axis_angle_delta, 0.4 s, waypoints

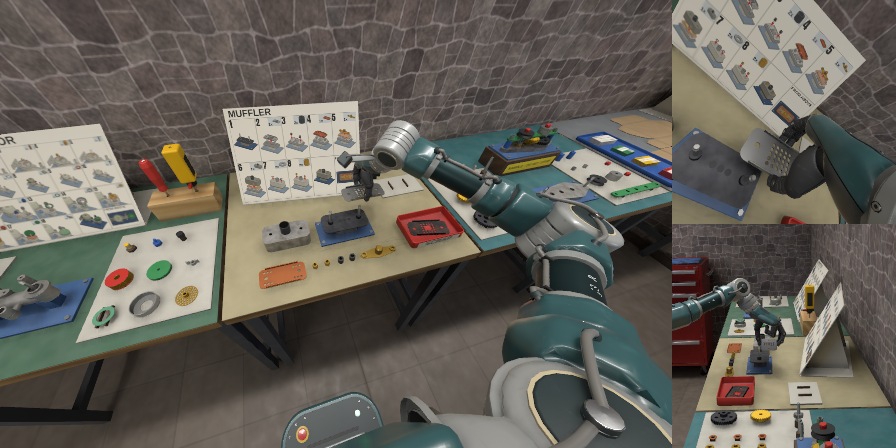R 596 -242 119, 1 0 -100, 100 -2 1, 51, tips 15 14 125, 24 79 125, 7 79 125, -10 42 56, -22 41 51. Base. Head -16 49. Camera 129 -26 547, 63 -18 -75, -28 -96 0

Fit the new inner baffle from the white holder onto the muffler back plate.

position: -3.5 6.1 0.8; rotation: 0.31 0.72 0.62 0.8; gripper: 3.6; thumb: 0.2 2.2 -0.4; index: -0.1 -1.1 -0.1; middle: 0.0 -1.1 -0.2; ring: -0.1 0.0 0.1; little: 0.1 -0.1 0.1
base: 0.0 0.0 0.0
head: 0.1 0.0
